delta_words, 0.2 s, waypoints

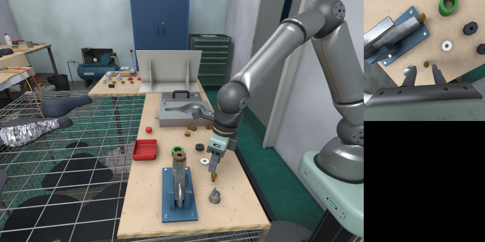R 109 416 473, -10 99 1, 41 3 91, 41. Base. Camera 494, 1 49 87, 100 -2 0

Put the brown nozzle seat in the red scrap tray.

R left 20 up 57 near 17 tipaway 3 ccw 7 tipleft 14 open 5 B500500500
